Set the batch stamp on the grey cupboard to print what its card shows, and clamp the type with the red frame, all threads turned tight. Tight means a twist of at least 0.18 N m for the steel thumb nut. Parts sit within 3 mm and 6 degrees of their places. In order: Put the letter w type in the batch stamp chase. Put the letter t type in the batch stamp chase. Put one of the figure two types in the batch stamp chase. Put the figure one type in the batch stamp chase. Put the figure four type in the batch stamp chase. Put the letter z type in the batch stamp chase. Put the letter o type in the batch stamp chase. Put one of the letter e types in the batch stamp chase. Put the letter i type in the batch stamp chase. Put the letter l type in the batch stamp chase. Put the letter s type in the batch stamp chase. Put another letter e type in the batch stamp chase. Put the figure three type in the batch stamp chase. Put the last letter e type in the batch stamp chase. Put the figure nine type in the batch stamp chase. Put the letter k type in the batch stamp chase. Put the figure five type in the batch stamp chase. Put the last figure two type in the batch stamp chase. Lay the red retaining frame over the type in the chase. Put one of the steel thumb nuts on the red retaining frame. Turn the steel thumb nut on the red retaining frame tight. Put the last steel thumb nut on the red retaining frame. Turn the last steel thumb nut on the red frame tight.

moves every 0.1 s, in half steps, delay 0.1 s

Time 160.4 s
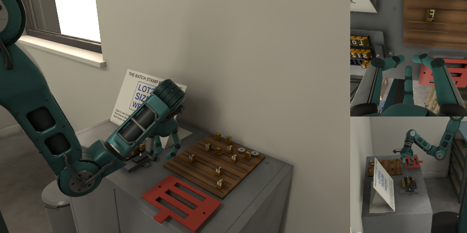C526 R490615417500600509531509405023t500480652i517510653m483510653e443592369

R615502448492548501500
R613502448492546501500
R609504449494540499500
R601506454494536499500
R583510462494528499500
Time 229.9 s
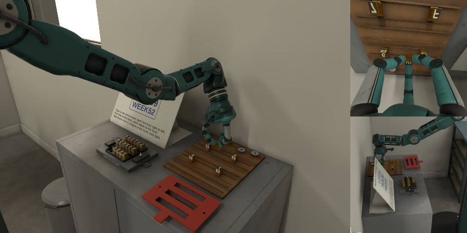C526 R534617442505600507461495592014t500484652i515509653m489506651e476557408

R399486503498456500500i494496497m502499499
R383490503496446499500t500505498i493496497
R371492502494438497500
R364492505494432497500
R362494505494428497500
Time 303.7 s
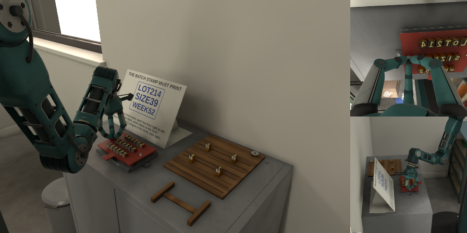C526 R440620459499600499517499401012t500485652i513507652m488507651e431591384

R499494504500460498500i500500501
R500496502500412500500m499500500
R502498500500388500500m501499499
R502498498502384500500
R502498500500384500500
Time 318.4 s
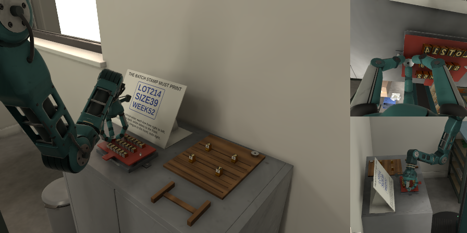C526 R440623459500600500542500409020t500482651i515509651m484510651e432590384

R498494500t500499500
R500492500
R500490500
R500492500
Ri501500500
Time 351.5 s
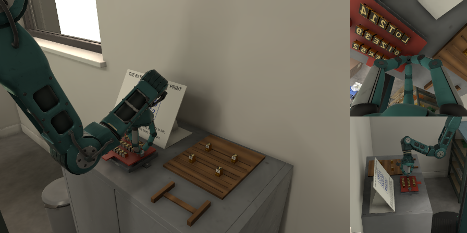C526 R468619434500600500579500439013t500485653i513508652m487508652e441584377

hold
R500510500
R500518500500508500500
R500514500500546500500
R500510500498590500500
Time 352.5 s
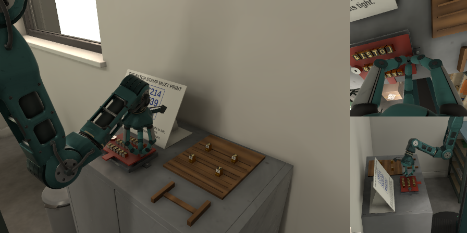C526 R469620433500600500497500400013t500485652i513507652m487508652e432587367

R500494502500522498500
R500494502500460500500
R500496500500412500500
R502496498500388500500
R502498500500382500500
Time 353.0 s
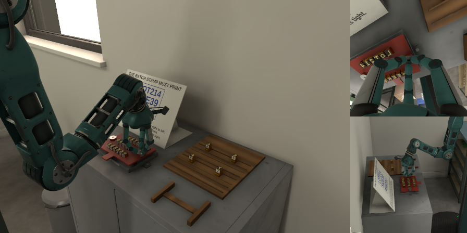C526 R468619433500600499496499400013t500485653i513508652m487507653e431587367

R502498502500382500500
R502500502500390500500
R502508502500430502500
R500516500500480502500
R500514500500542500500
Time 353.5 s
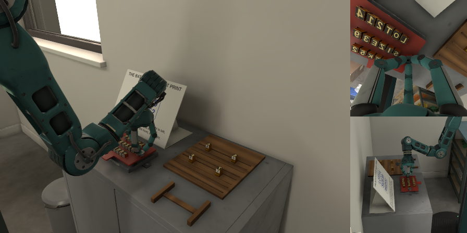C526 R469619434500600500578500437013t500485653i513507652m487507653e441584376

R500510500500590500500
R500510500500614500500
R500510500500620500500
R500510500500620498500
R500508502500612498500
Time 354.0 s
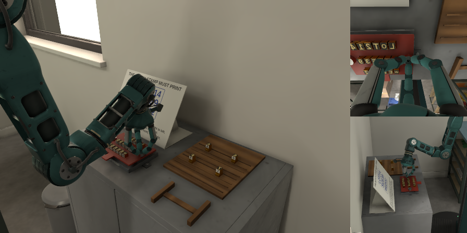C526 R469620433500600499519499402013t500485653i513507652m487507652e434586369

R500500502502574498500
R500494502502524498500
R502494502500460500500
R502494500500412500500
R502496500500388500500
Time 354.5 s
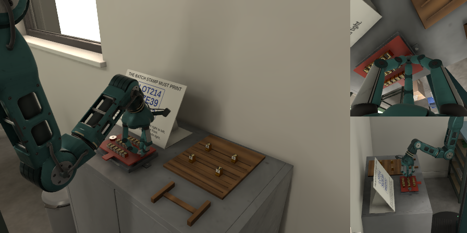C526 R468619434500600499478499402013t500485653i513508652m487507653e430587366

R500498500502384500500
R502500500502384500500
R502502502500390500500
R502508502500430500500
R500514502500480500500
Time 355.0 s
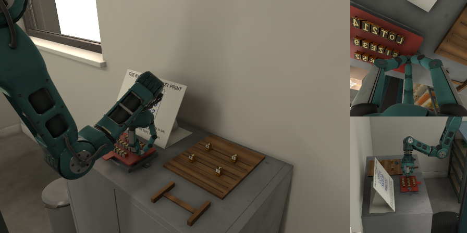C526 R469619433501600500571500429013t500485653i513507652m487507653e440585375

R500512500500542500500
R500510500500590500500
R500510500500614500500
R500510500500620500500
R500510502500620500500
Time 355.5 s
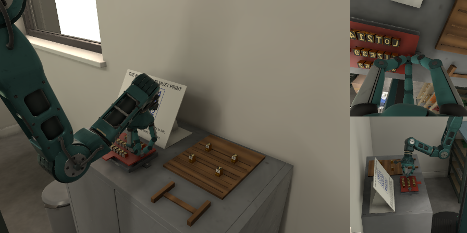C526 R469620433500600500548500412013t500485653i513508652m488507652e436586371

R500508502502612498500m499501501
R500500502502572498500
R500494502502524498500
R502492502500462500500
R502494500500414500500
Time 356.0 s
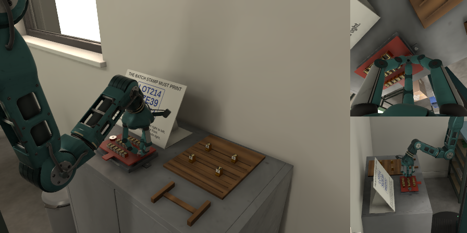C526 R468620433500600500469500405013t500485653i513508652m487508653e430587366

R502498500500388500500
R502500500502382500500
R502498500502382500500
R502498502500390500500
R500498502500430500500
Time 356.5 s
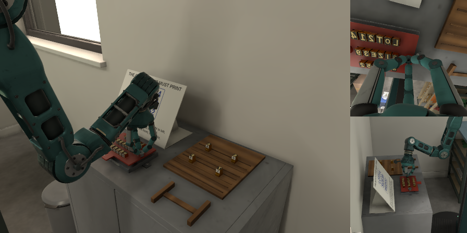C526 R468619433500600500556500417013t500485653i513507652m487508653e438585373

R500500502500472502500
hold
R500500498500500500500
hold
R500502500
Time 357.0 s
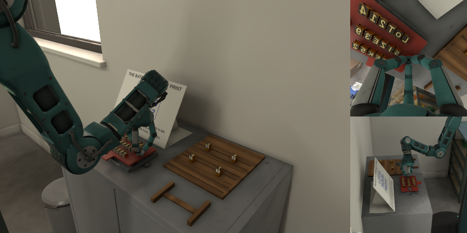C526 R468619434500600500579500439013t500485653i513507652m487508653e441584377

R500510500
R500518500500508500500
R500514500500548500500
R500510500500590500500
R500510500500612500500
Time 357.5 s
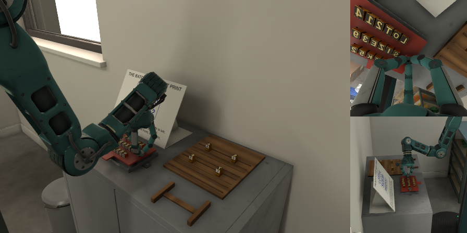C526 R469620433500600500571500429013t500485653i513507652m487508652e440584375

R500510500500618500500
R500510500500620500500m501500500
R500508500500610500500
R500500502500572498500
R500492502500522498500
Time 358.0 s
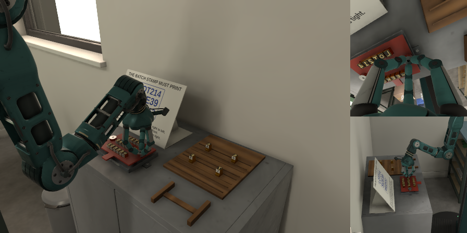C526 R468620433500600500487500401013t500485653i513507652m487508652e430587366

R500492500500460500500
R500496500500412500500
R502498500500388500500
R502498500502382500500
R502498502500382500500
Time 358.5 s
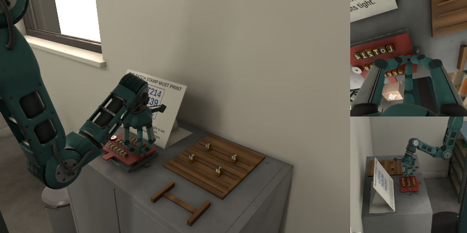C526 R468619433500600499517499402013t500485653i513507652m488507652e433586369

R502502502500390500500
R502508502500430502500
R500516500500480502500
R500514500500542500500
R500512500500590500500m499500501
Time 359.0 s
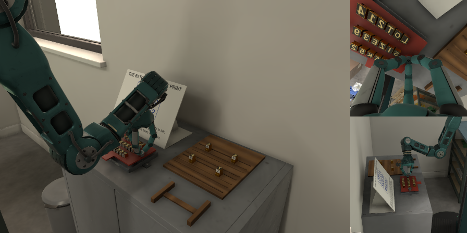C526 R469620434500600500578500438013t500485653i513507652m488507651e441584376

R500512502500614500500m498501502
R500512502500620500500
R500512502500622498500
R502510502500614498500m497502503
R502502502502572498500
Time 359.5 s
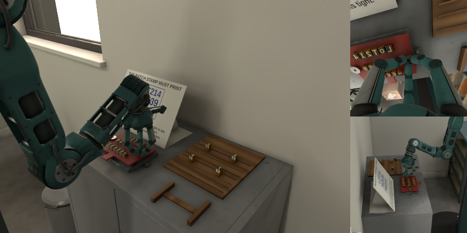C526 R468620433500600499498499400012t500485652i513507652m489507651e432587367

R502494502502522498500
R502494502500462498500m496502503
R502496500500414500500m498501501
R500498500500388500500m501500499
R502498500502384500500
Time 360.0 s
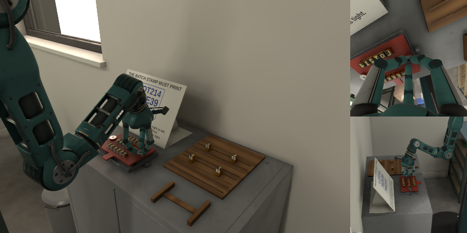C526 R468619433500600499497499400014t500485653i513507652m485508654e432587367

R502498502502382500500
R502500502500390500500
R502508502500430500500
R500516502500480502500
R500514500500542500500
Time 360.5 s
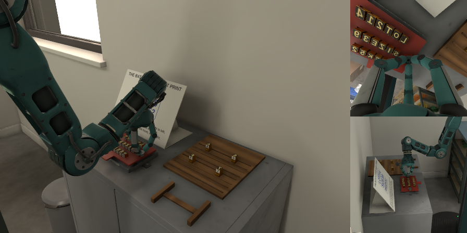C526 R469620434501600500578500437013t500485653i513507652m487508653e441584376

R500510498500590500500
R498510500500616500500
R498510500500620500500
R498510500500620500500m500500501
R500508502500612500500
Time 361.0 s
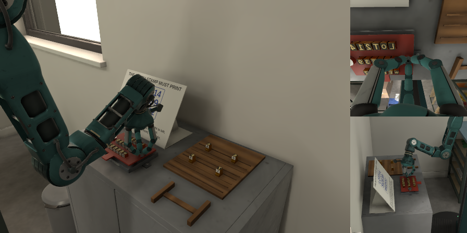C526 R469620433500600500519500402013t500485652i513507652m487507652e433586369

R500500502502574498500
R500494502502524498500
R500494502500462500500
R502494500498412500500
R502498498500388500500
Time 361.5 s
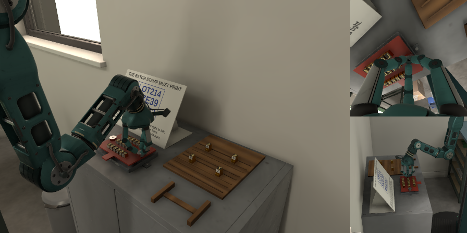C526 R468619434500600500478500402013t500485653i513508652m487508653e430587366

R502498500502382500500
R502498502502382500500
R502498502500392500500
R502500502500430500500
R500500502500472502500
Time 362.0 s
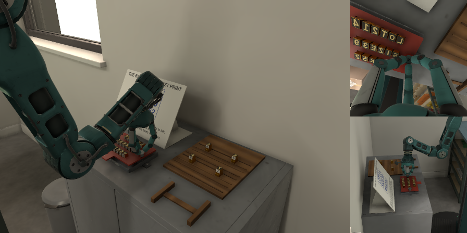C526 R469619433501600500571499429013t500485653i513507652m487508653e440585375

hold
hold
R500510498
R500518500500508500500
R500514500500546500500
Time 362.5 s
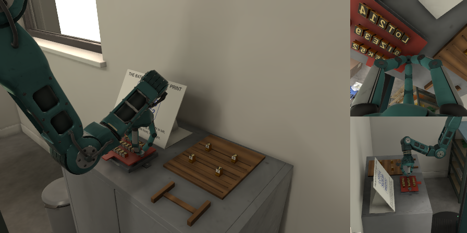C526 R468619434500600500579500439013t500485653i513507652m487508653e441584377

R500510500500590498500
R500510500500614500500
R500510500500618500500
R500510500500618500500
R500508500500610498500
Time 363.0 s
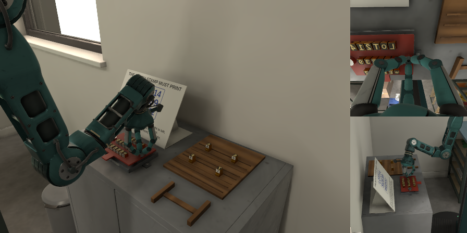C526 R468620433500600500518500402013t500485652i513507652m487508653e433586369

R500500500502574498500m501500500
R500494500502524500500
R502492500500460500500
R502494500498412500500
R500498500500388500500
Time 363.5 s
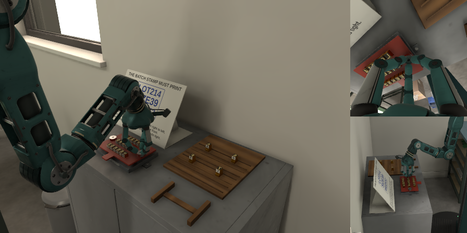C526 R468619433500600500478500402013t500485653i513507652m487507653e430587366

R500500502502384500500
R502500502502382500500
R502500502500390500500
R502508502500430500500
R502516500500480500500
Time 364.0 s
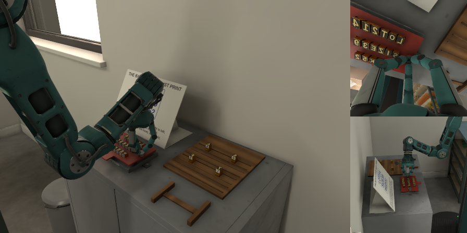C526 R468619433501600500571500429013t500485653i513507652m487507653e440585375

R500514500500542500500
R500512500500590500500m499501501
R500512502500614500500m498501502
R500512502500620500500
R500512502500622500500m497502503
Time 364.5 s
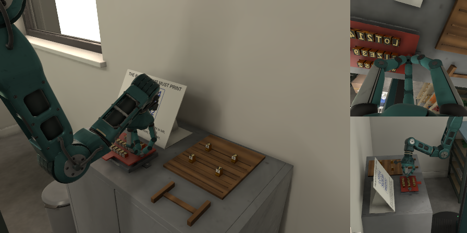C526 R468620433500600500539500408012t500485652i513507652m489506651e436586371

R502510502502614498500
R502502502502574498500
R502494502502522498500m496502503
R502494502500460498500
R502496500500414500500m498501501
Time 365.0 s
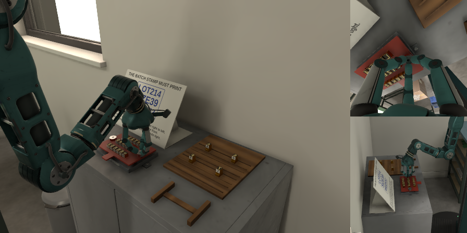C526 R468620433500600500469500405013t500485653i513507652m487507653e430587366

R502498500500390500500m501500499
R502498500502384500500
R502498502502382500500
R502500502500390500500
R502508502500428500500
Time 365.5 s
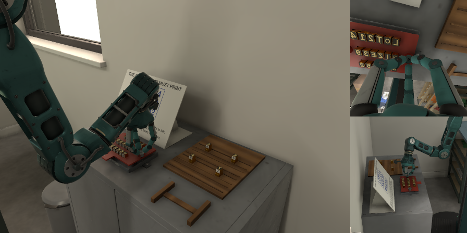C526 R468619433500600500556500417013t500485653i513507652m487508653e438585373

R500516502500480500500
R500514500500542500500
R500510498500590500500
R498510500500614500500m500500501
R498510502500620500500m500500501
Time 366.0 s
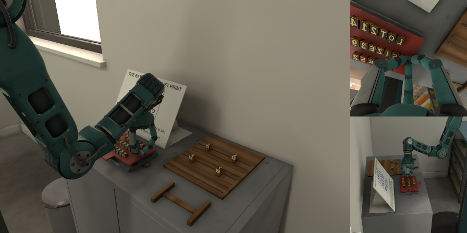C526 R469620433500600500557500418013t500485653i513507652m487507652e438585373

R500510502500620500500
R500508502502612500500
R500500502502574498500
R500492502500524498500
R502492502500462498500
